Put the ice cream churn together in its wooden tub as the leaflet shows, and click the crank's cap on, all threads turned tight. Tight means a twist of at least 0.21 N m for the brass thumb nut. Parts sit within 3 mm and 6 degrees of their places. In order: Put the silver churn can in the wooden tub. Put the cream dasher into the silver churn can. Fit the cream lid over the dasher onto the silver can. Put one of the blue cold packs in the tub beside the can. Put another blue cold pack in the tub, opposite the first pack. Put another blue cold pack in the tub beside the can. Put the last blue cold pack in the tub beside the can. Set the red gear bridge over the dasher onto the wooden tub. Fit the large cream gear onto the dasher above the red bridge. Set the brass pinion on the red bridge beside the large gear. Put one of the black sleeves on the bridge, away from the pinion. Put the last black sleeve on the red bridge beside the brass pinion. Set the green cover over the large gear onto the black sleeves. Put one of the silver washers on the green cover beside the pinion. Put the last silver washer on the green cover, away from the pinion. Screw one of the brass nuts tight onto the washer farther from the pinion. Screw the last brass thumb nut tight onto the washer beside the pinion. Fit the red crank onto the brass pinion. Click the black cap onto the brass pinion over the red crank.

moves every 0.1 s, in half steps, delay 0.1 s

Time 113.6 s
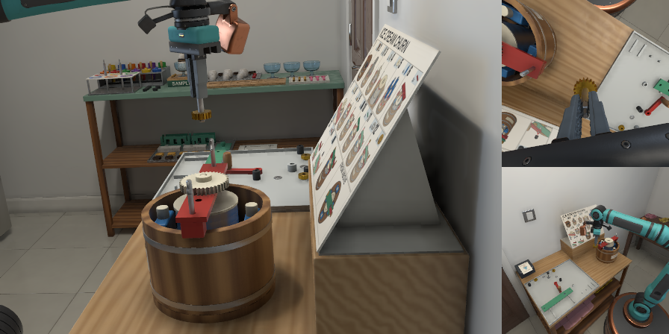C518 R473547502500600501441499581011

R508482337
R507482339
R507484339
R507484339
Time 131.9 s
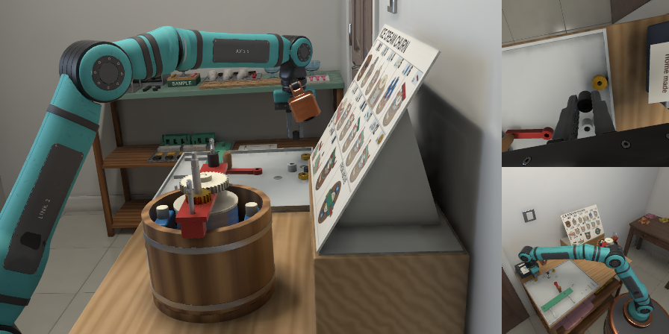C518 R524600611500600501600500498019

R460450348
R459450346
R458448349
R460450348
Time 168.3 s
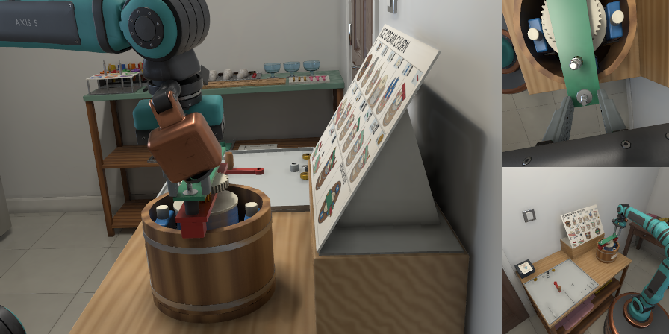C518 R475566426501599511600500497035

R499478503499498498500
R499444507499494498500
R505414529499480498500
R513404564500456500500
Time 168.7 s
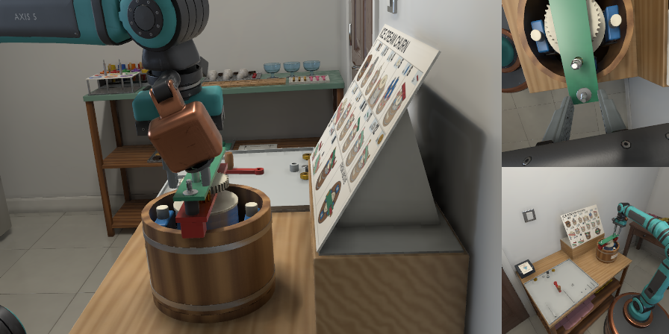C518 R475561426501599510600499499035

R525428596498432501500
R532466617498416501500
R533502626497408499500
R535524630499406498500
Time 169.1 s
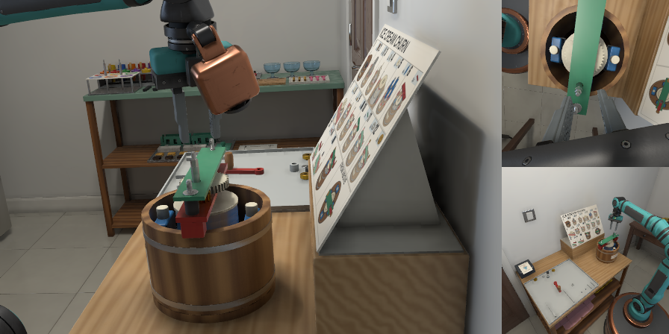C518 R480550441497600509593500536035

R535534630499404498500
R536538632501404497500
R538540631501404497500
R536540632501406497500
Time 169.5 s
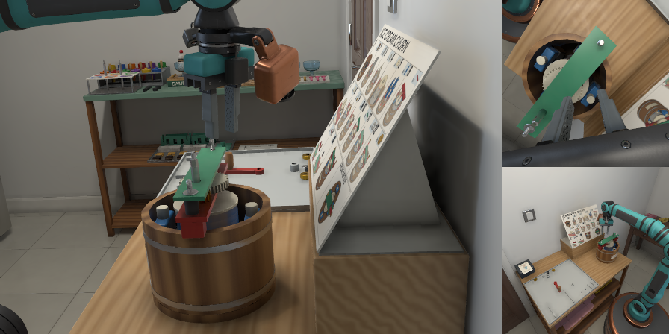C518 R486555463494600505561500580035

R537538629501406497500
R538538631501406497500
R537538629501406497500
R538538631501406497500
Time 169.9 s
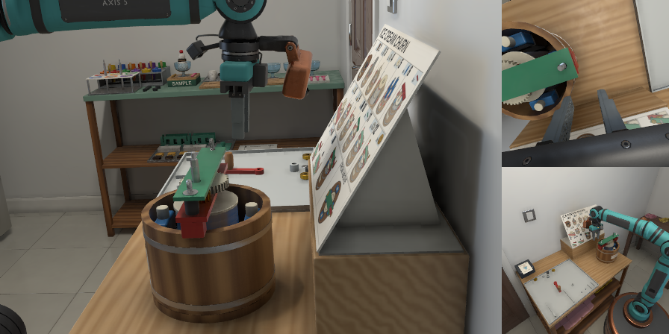C518 R493562484493600501510500599035

R538540631501404497500
R538540631503404498500
R538540631503404498500
R538538631503406498500
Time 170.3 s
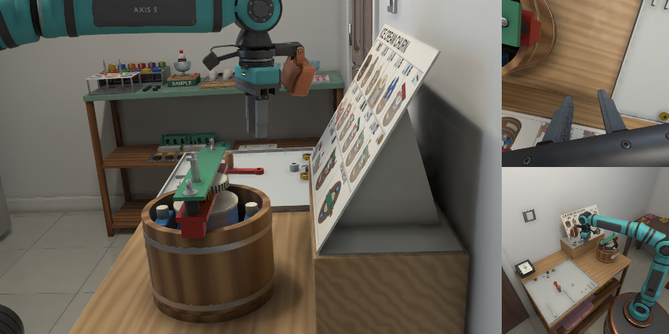C518 R500568506495600497457500590035

R538538631503406498500
R538538631503406498500
R539538630503406498500
R539538630503404498500
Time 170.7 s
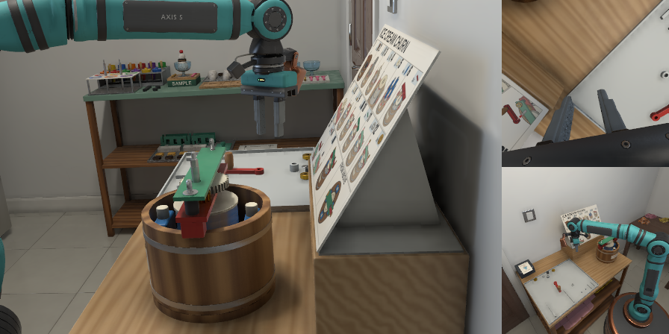C518 R506575528497600496416500555035

R539538630503404498500
R538538631504404500500
R536538632504406500500
R536538632503406501500
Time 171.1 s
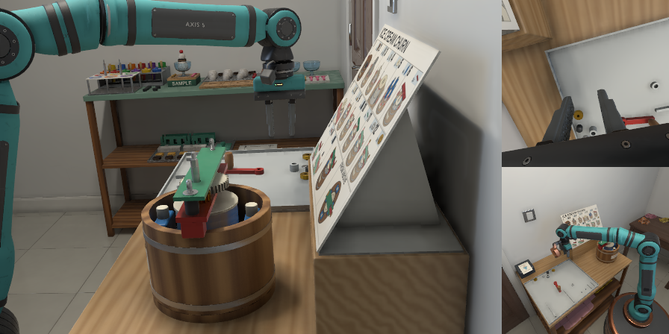C518 R513581549500600497400500502035

R538538631503406501500
R538536631503406501500
R537536629503406501500
R537538629503406501500
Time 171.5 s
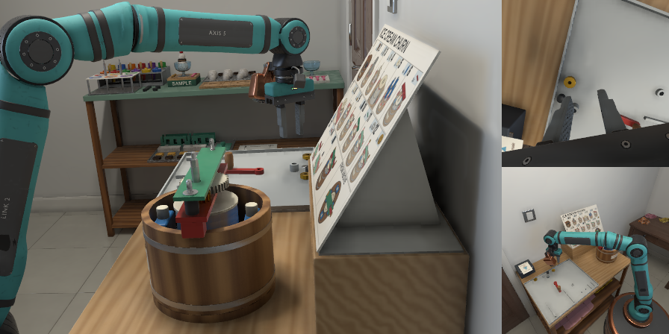C518 R520588571500600498414499450035

R535552625503410501500
R532574617503416501500
R526592594503432501500
R515598563503454501500
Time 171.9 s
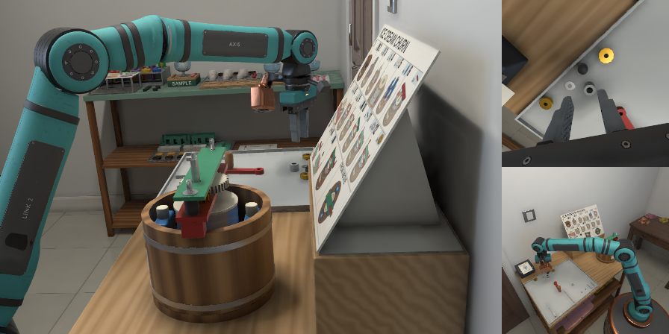C518 R527598592500600499450500414035

R506580531503476501500
R500548509
R498516501
hold
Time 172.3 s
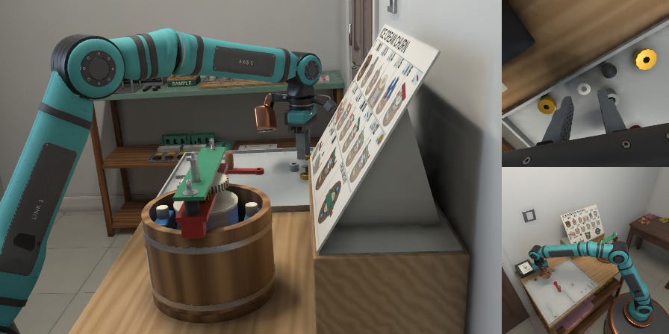C518 R528611598500600500464500407035

hold
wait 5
R502516499
R503534498
R504542500
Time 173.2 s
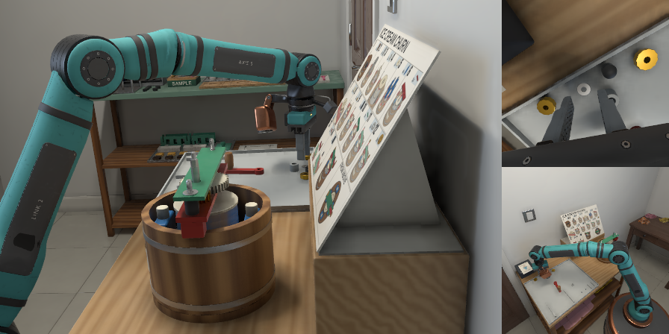C518 R528611598500600501463501407035

R502532499
R500514500
hold
hold
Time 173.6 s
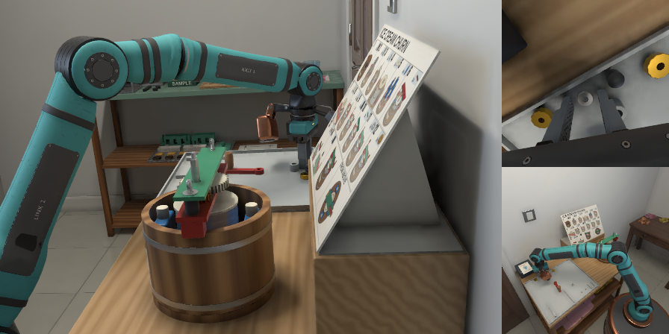C518 R529618598500600500463500407035

R497498499
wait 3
R497498499500500500466
hold
hold
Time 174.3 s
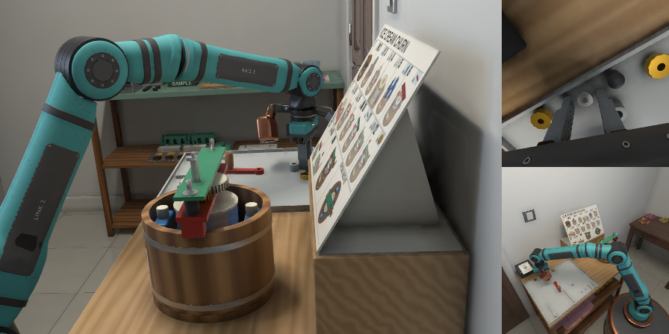C518 R529618598500600500463500407022

hold
R496492498
R496460493
R493424483
R481390455
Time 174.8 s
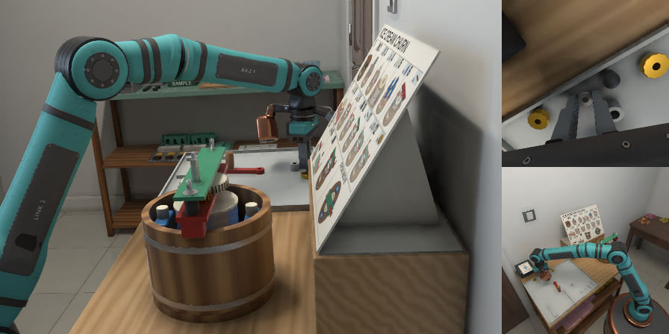C518 R529617598500600500463500407021

R467382427
R455394392
R446412372
R441430361
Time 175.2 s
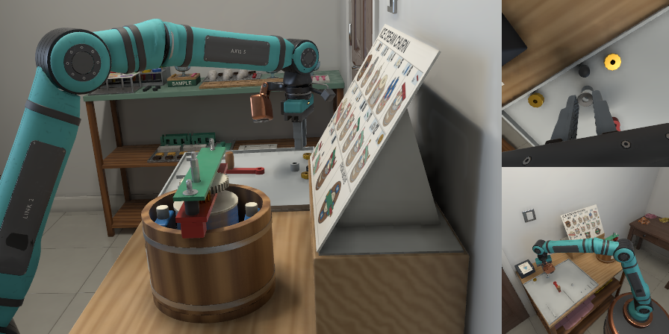C518 R525599588500600501464501407021

R439436357
R439438357
R439438357
R440438355
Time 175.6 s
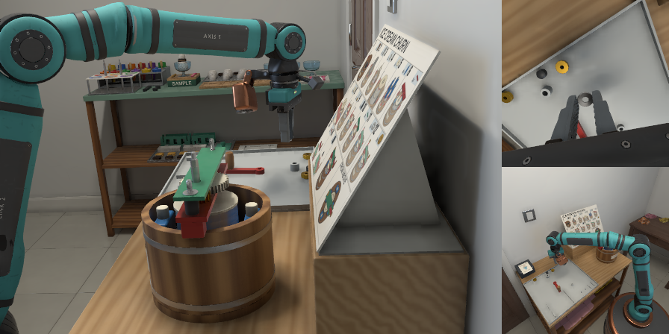C518 R515588565500600501464501407021

R440438355
R438438356
R438438356
R438438356
